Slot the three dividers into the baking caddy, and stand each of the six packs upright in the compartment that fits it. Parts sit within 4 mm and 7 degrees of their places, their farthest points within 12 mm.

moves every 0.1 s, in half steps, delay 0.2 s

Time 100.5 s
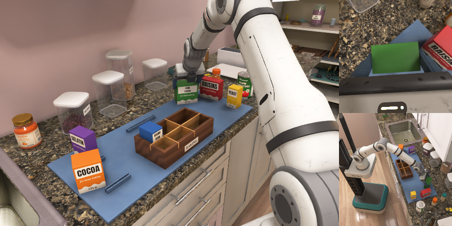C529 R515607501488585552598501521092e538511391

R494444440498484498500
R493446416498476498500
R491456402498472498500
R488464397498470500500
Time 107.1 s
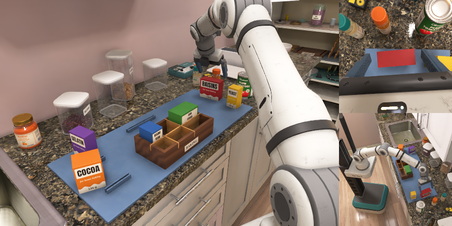C529 R546597509529588538581499441109e542520398

R498534500
R498544500
R500540500
R500528500500500500481
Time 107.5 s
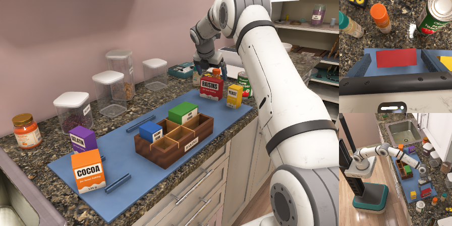C529 R545601509529587540581500442109e542520398

R500514500
hold
R500502500
hold
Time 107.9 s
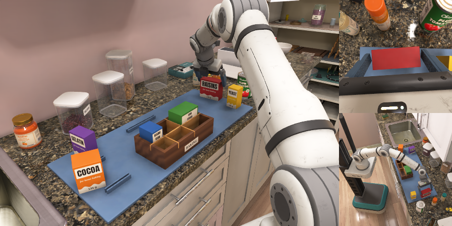C529 R545607509529587539581500442105e541523400

hold
hold
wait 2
R500486498
R497468494498498500500
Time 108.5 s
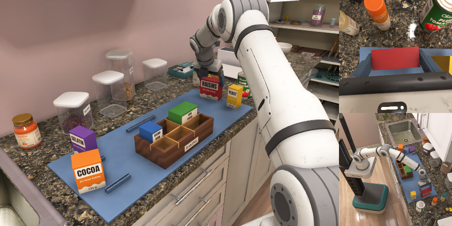C529 R545607509529587539581500442092e541523400

R493442477496488501500
R486428453492476501500
R476432427490464503500
R470448411488456504500
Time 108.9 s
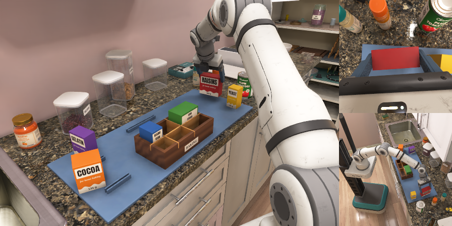C529 R544600506526588539584499446092e542519397

R469462403488450504500
R468470399490446503500
R466472398492446503500
R466472398495446505500
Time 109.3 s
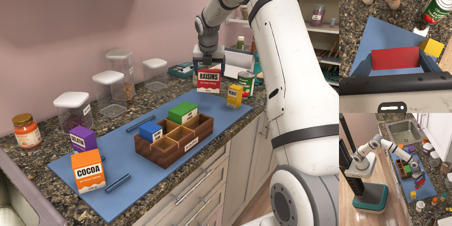C529 R538590488511592538597498477092e544501383

R466472398497446504500
R468474397501444504500
R466472398503444504500
R466472398505446505500
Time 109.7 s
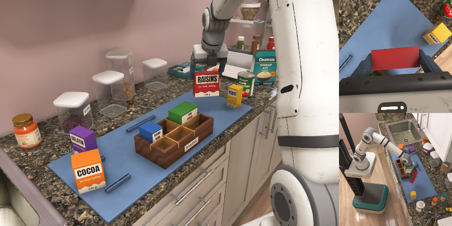C529 R531584466494593536599501516092e547487365

R466474398507446505500
R466478398509446505500
R467486402509448507500
R472498413511454507500
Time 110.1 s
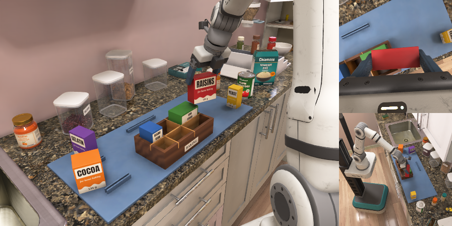C529 R524579445476591535585502553092e549479347

R482514442508470503500
R490522473504486501500
R497516492
R500506500
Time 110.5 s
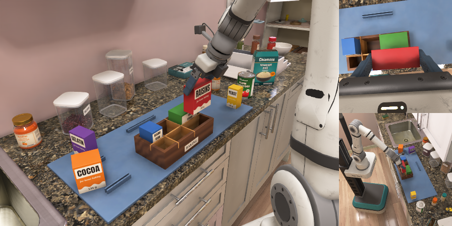C529 R519580429464587533568500574092e551475335

hold
hold
R500514500500498500500
R502532498
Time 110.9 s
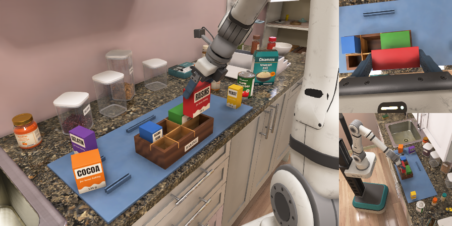C529 R519581429464587532567500574092e551475335

R502546498
R502548500
R500544500
R500544498
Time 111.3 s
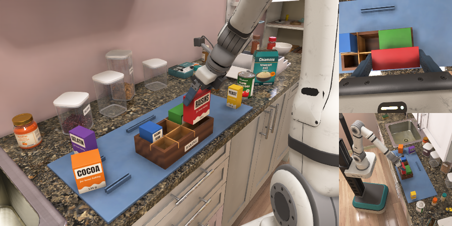C529 R519589429463587532566501575092e551476339

R500550498
R500558500
R502550500
R502532500
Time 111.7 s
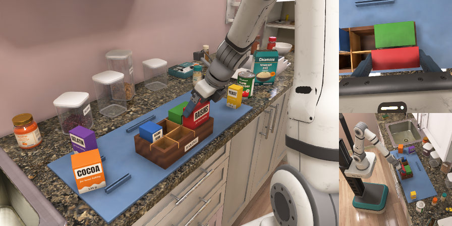C529 R519599429463587532566500575092e550478346

R502512498
hold
hold
R500500500500500500510
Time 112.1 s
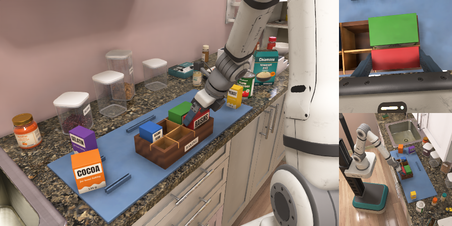C529 R519605429463587532566500575092e549481352

hold
hold
hold
hold
